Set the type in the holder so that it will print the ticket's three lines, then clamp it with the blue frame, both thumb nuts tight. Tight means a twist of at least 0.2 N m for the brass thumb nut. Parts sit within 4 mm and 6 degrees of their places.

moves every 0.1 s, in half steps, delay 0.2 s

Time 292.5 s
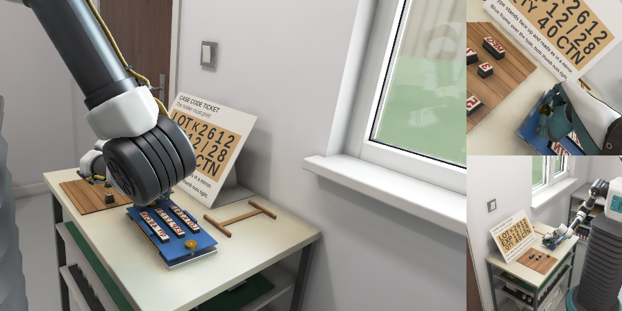C520 R456608439499600500565501576012t517528605i518566606m507543571r490540563l479539557e475539350

R500498502500510498500i503484493m500500497l500500498
R500500502500520498500m500500497r500501497l500501498
R498500502500528500500
R498500502500526500500m500501498l500501498
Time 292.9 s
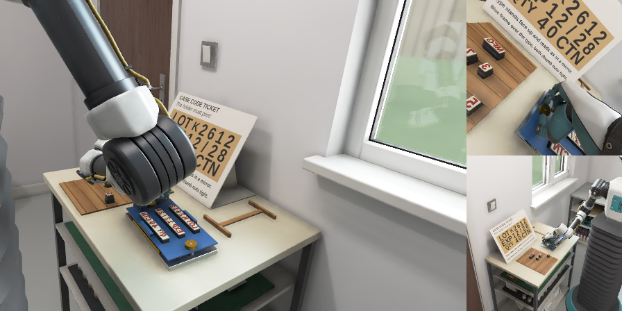C520 R456607439500600500566500575011t517529606i518566607m507544567r491540559l479540554e475539350

R500500500498518500500t504518491m500501498r499501499
hold
hold
Rt506518491r500501499l500501499
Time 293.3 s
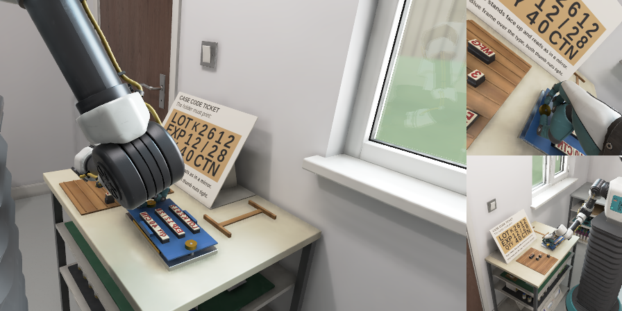C520 R456607439500600500576500565012t514529606i519566607m507544564r490541557l478541552e471542352

hold
R500500500500508500500
R500500500500518500500
R500500500500526500500
R500500500500528498500
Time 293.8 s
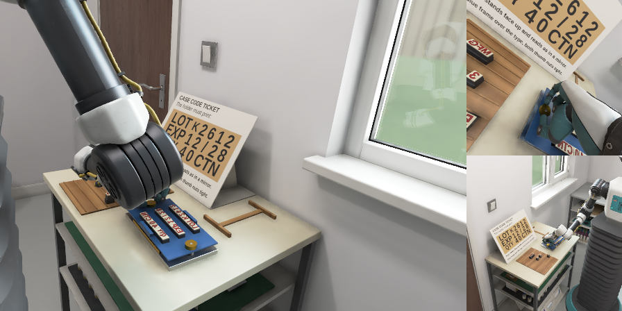C520 R456607439499600500578500563012t514529606i519566607m507545563r490542556l478542551e471542352

R500500500500524498500
hold
Rt508519491r500501499
hold
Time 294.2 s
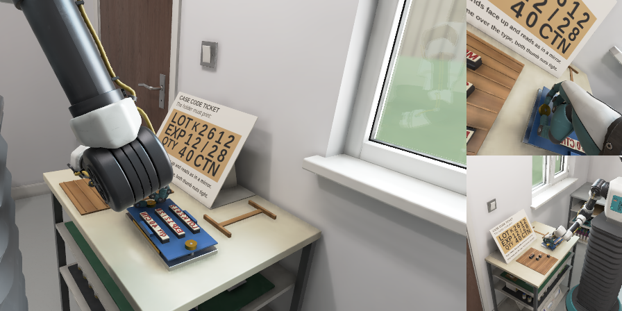C520 R456607439500600500586500551011t513529606i519565607m507545563r490542556l478542551e467544354

hold
R498500502500512500500
R498500502500522500500
R498500502500528500500
R497500504500528500500
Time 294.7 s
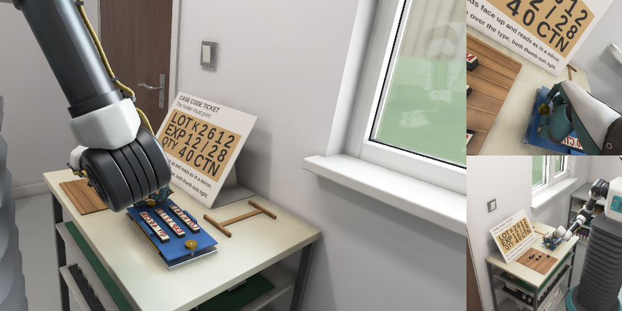C520 R456607439500600500588500547011t514529606i518565607m507545563r490543555l478542551e467544354

R497500504500520500500
Rt509518491
hold
hold
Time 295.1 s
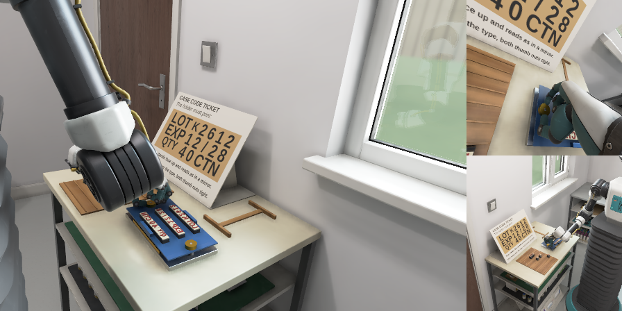C520 R456607439500600500594500534011t513529606i519565607m507545563r490543555l478542551e464546357

R497500504500512500500
R497500504500522500500
R497500504500528500500
R498500502498526500500
R498500502498520500500
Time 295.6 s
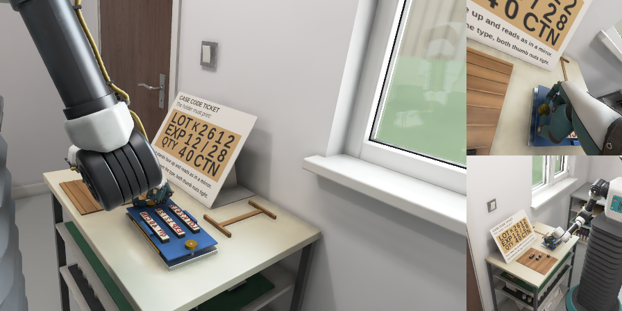C520 R456607439499600500596500529011t515529606i519565607m507545563r490543555l478542551e462546358

hold
Rt509519491i501486493
hold
R498500500
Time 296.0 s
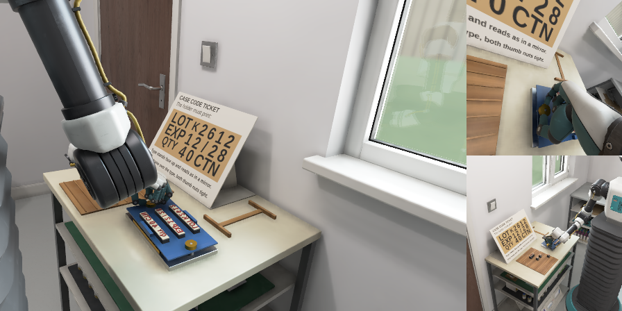C520 R456607439500600500598500518011t515529606i519565607m507545563r490543555l478542551e461547361

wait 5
R498498500t505511496i501492497
Rt500501500i500499500
R498496500t500498500i500502500
R498492500t499496500i499504500
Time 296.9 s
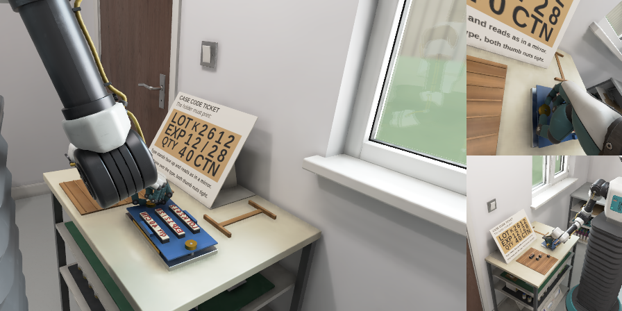C520 R456607439499600500598501517011t516529606i518565607m507545563r490543555l478542551e461547361

R498482500t500491501i499510500m500499502r500499502l500499501
R498466498t498484507i498516509m500499506r500499504l500498504
R502444490t498485509r500498507l501497504
R506428477500498498500t499490507i499510508m500500506l501499505
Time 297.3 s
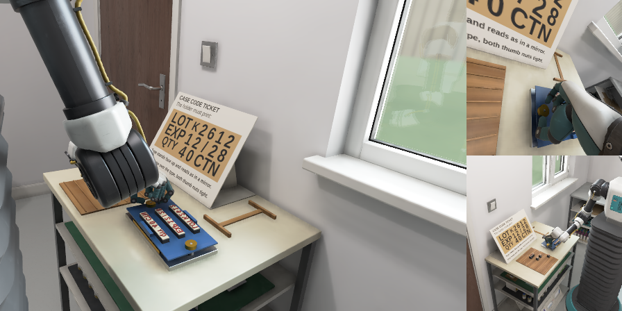C520 R456606439499600500599501516021t515522607i517572607m507544564r490542556l478541551e461547361

R516428452500494498500m500500506
R526438429500492500500t500498502r500500502l500500503
R535450412500490500500t501499501r500500502
R536456407500490500500r500500502l500500502
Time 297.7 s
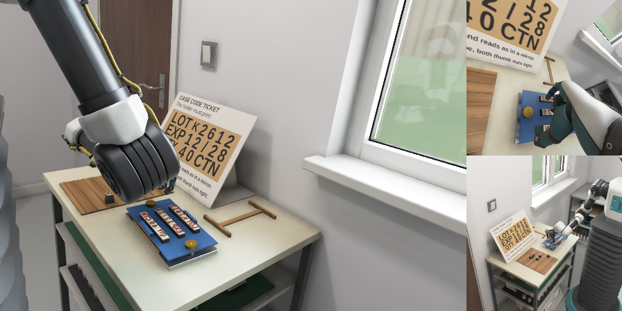C520 R458593433500600500598500519040t514510615i515585617m507543572r490541563l479540557e469543358

R533462410500490500500r500500502
R530466418498490500500
R523472433498492500500l501500501
R517478446
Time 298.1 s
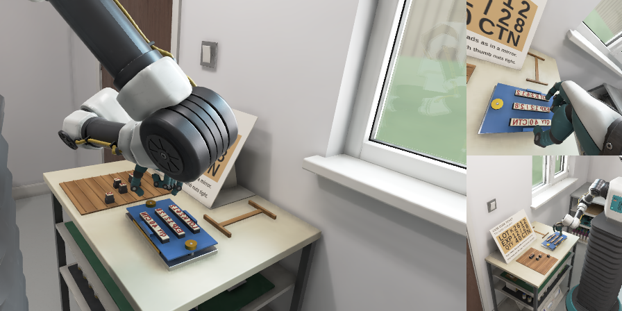C520 R466585416500600501597500525040t515509616i515585617m507543574r490541565l478540559e488527348

R510484463500498500500
R504488476
R500494488
hold
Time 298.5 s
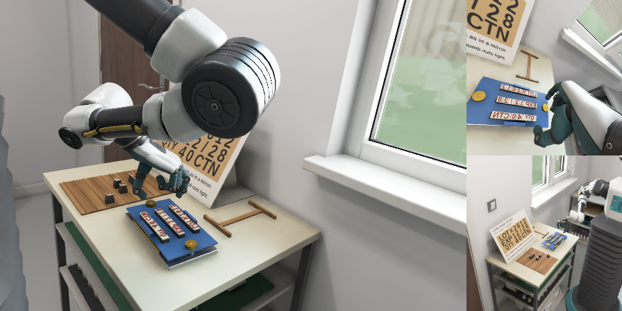C520 R470581406500600501596500528040t515509616i515585617m507543574r490541566l479540560e500511346

R496498499
hold
hold
hold
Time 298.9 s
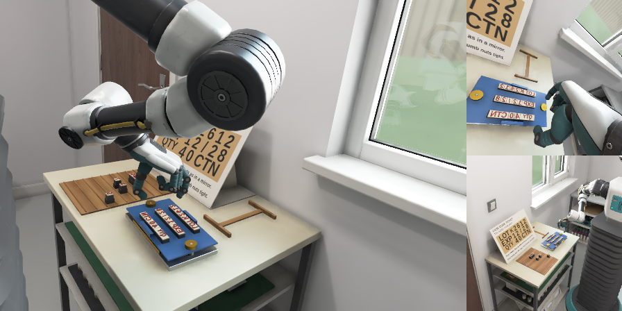C520 R470581405500600501596500528040t515509616i515585617m507543574r490541566l479540560e501509346

hold
hold
hold
hold
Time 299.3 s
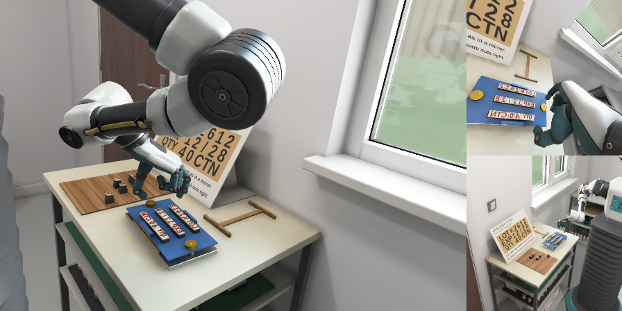C520 R470581405500600501596500528040t515509616i515585617m507543574r490541566l479540560e501508346

hold
hold
hold
hold
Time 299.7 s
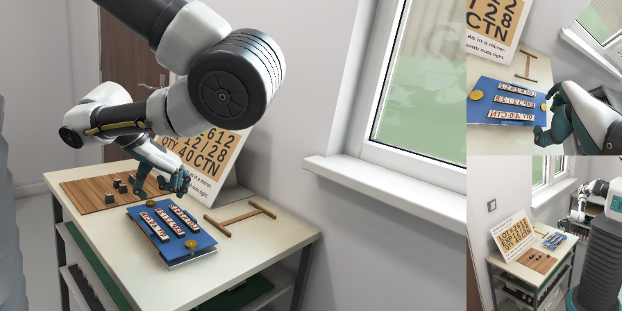C520 R470581405500600501596500528040t515509616i515585617m507543574r490541566l479540560e501508346

done
